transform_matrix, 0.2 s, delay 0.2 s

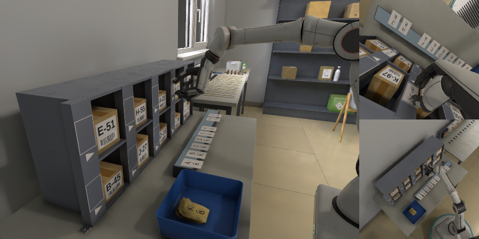R 800 -88 270, 93 19 -32, -32 -2 -95, 30, tips 21 42 176, 34 93 178, 9 93 178, -14 57 94, -30 56 85. Base. Camera 285 750 485, 48 -80 -36, -85 -52 1
matrix: 0.187 -0.323 0.928 0.800 -0.982 -0.025 0.189 -0.088 -0.038 -0.946 -0.322 0.270; gripper: 0.030; thumb: 0.021 0.042 0.176; index: 0.034 0.093 0.178; middle: 0.009 0.093 0.178; ring: -0.014 0.057 0.094; little: -0.030 0.056 0.085
base: 0.000 0.000 0.000

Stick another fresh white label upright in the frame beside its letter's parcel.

matrix: 0.190 -0.328 0.925 0.797 -0.981 -0.024 0.192 -0.072 -0.041 -0.944 -0.326 0.269; gripper: 0.032; thumb: 0.021 0.040 0.176; ring: -0.015 0.057 0.093; little: -0.029 0.056 0.084
base: 0.000 0.000 0.001
